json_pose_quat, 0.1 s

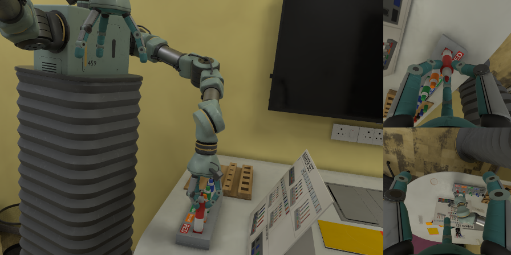R 377 -244 516, 0 0 -100, 0 100 0, 142, tips 0 -82 147, 71 41 147, -71 41 147. L 544 -30 124, 0 0 -100, -13 -99 0, 21, tips 0 18 146, 16 -9 146, -16 -9 146. Base. Camera 957 -818 534, -50 84 -21, 85 52 9
{"right": {"position": [0.377, -0.244, 0.516], "rotation": [0.001, 0.000, -1.000, 0.000], "gripper": 0.142, "thumb": [0.000, -0.082, 0.147], "index": [0.071, 0.041, 0.147], "middle": [-0.071, 0.041, 0.147]}, "left": {"position": [0.544, -0.030, 0.124], "rotation": [0.001, -0.998, 0.067, -0.001], "gripper": 0.021, "thumb": [0.000, 0.018, 0.146], "index": [0.016, -0.009, 0.146], "middle": [-0.016, -0.009, 0.146]}, "base": [0.000, 0.000, 0.000]}

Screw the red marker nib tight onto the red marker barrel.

{"left": {"position": [0.544, -0.029, 0.124], "rotation": [0.001, -0.945, 0.327, -0.001], "gripper": 0.006, "thumb": [0.000, 0.009, 0.142], "index": [0.002, -0.001, 0.139], "middle": [-0.003, -0.003, 0.139]}}
